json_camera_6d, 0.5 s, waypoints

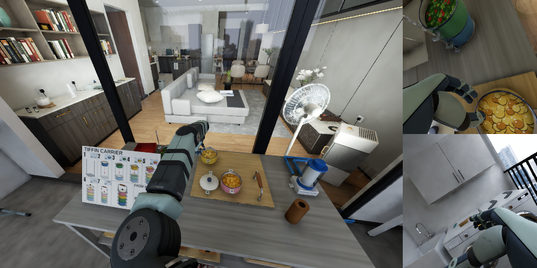R 534 544 -160, 70 -35 62, 71 31 -63, 81, tips 13 -10 103, 18 89 104, 3 90 105, -11 90 102. L 4 112 889, 52 55 66, 74 -67 -3, 24, tips 12 -21 104, 20 -57 106, 5 -58 105, -9 -34 55. Base. Head 56 34. Camera 699, 0 -83 -56
{"right": {"position": [0.534, 0.544, -0.160], "rotation": [-0.024, -0.884, -0.466, 0.713, 0.312, -0.628], "gripper": 0.081, "thumb": [0.013, -0.010, 0.103], "index": [0.018, 0.089, 0.104], "middle": [0.003, 0.090, 0.105], "ring": [-0.011, 0.090, 0.102]}, "left": {"position": [0.004, 0.112, 0.889], "rotation": [-0.426, -0.507, 0.749, 0.744, -0.668, -0.029], "gripper": 0.024, "thumb": [0.012, -0.021, 0.104], "index": [0.020, -0.057, 0.106], "middle": [0.005, -0.058, 0.105], "ring": [-0.009, -0.034, 0.055]}, "base": [0.000, 0.000, 0.000], "head": [0.981, 0.597]}

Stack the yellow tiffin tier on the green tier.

{"right": {"position": [0.533, 0.544, -0.161], "rotation": [-0.026, -0.884, -0.466, 0.712, 0.311, -0.629], "gripper": 0.081, "thumb": [0.013, -0.010, 0.103], "index": [0.018, 0.089, 0.104], "middle": [0.003, 0.090, 0.105], "ring": [-0.011, 0.090, 0.102]}, "left": {"position": [0.003, 0.154, 0.918], "rotation": [-0.427, -0.505, 0.750, 0.737, -0.675, -0.035], "gripper": 0.024, "thumb": [0.012, -0.021, 0.104], "index": [0.020, -0.057, 0.106], "middle": [0.005, -0.058, 0.105], "ring": [-0.009, -0.034, 0.055]}, "base": [0.000, 0.000, 0.000], "head": [0.981, 0.598]}
